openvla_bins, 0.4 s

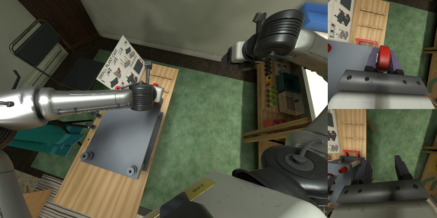R 265 -180 438, 1 -6 100, 100 2 -1, 58. L -42 -88 520, 17 -29 94, 96 25 -10, 26. Base. Head -29 69. Camera 872, 0 -36 -93

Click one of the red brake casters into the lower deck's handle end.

128 128 128 128 128 128 157 130 126 143 139 130 125 1 128 128 128 128 128
